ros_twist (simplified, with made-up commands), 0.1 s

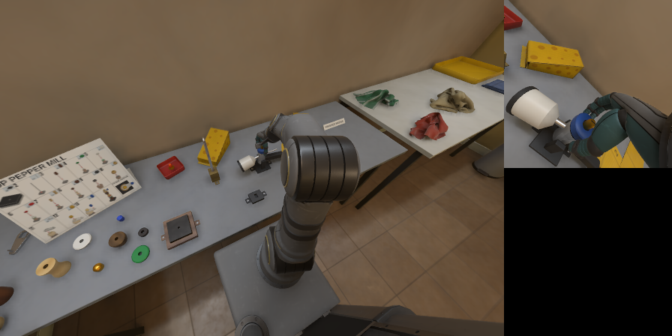R 449 -140 120, -2 0 -100, 100 -8 -2, 47, tips 13 10 105, 20 69 105, 5 69 105. Base. Head -26 52. Camera 7 125 639, 56 -27 -79, -44 -90 0

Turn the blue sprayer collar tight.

twist: {linear: {x: 0.000, y: 0.000, z: 0.000}, angular: {x: -0.02, y: 0.03, z: 1.90}}
gripper: {position: 0.047}
thumb: {thumb_x: 0.000, thumb_y: 0.000, thumb_z: 0.000}
index: {index_x: 0.000, index_y: 0.000, index_z: 0.000}
middle: {middle_x: 0.000, middle_y: 0.000, middle_z: 0.000}
cmd_vel: {linear: {x: 0.000, y: 0.000}, angular: {z: 0.00}}
head: {pan: 0.00, tilt: 0.00}
